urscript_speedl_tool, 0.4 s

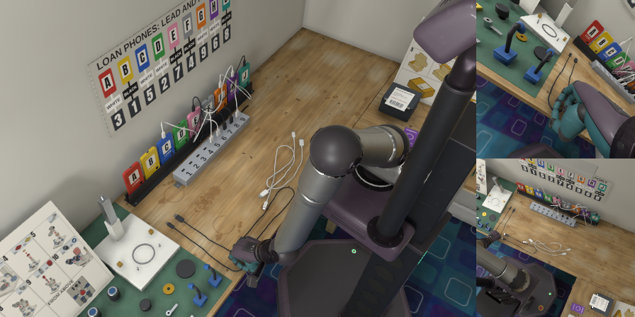R 16 1167 572, 0 100 0, -82 0 57, 0, tips 18 38 106, 20 50 107, 7 44 66, -10 40 59, -21 40 53. Base. Camera 1168, 0 76 65, 100 0 0

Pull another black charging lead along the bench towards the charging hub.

speedl(in_tool([0.000, 0.001, -0.012, 0.00, 0.00, 0.00]), a=5)
rq_move(253)
set_thumb([0.000, 0.003, 0.000])
set_index([0.000, -0.003, -0.002])
set_middle([0.000, 0.003, -0.006])
set_ring([0.000, 0.002, -0.002])
set_little([-0.001, 0.002, -0.003])
set_base([0.000, 0.000, 0.000])
